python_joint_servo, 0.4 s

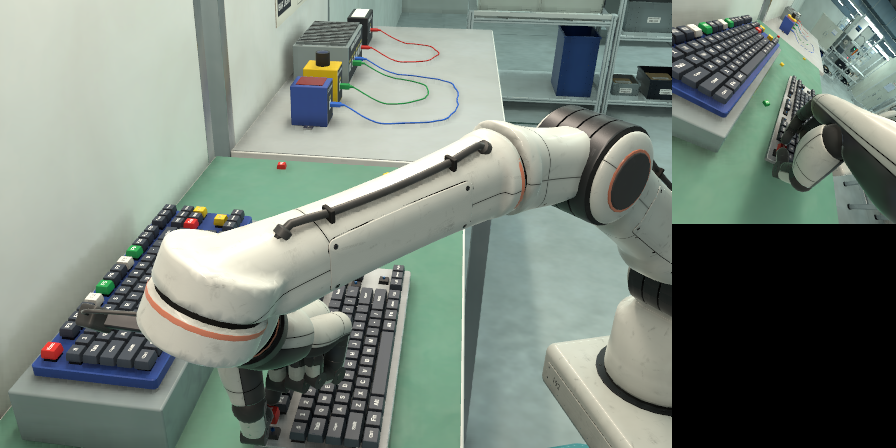R joints -24 43 51 -93 156 69, 640 138 43, -2 -5 -100, -45 -89 5, 1, tips 25 50 155, 26 81 157, 9 63 89, -14 61 79, -31 59 73. Torso joints 322. Camera 680 687 564, -17 -86 -47, -98 20 0
arm.servo_j([-0.417, 0.758, 0.893, -1.631, 2.717, 1.206])
arm.gripper.move(0.001)
arm.move_thumb(0.025, 0.050, 0.155)
arm.move_index(0.026, 0.081, 0.157)
arm.move_middle(0.009, 0.063, 0.089)
arm.move_ring(-0.014, 0.061, 0.079)
arm.move_little(-0.031, 0.059, 0.073)
torso.move(0.322)

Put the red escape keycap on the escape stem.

arm.servo_j([-0.417, 0.754, 0.925, -1.572, 2.661, 1.277])
arm.gripper.move(0.000)
arm.move_thumb(0.025, 0.056, 0.152)
arm.move_index(0.027, 0.075, 0.155)
arm.move_middle(0.009, 0.063, 0.090)
arm.move_little(-0.030, 0.059, 0.073)
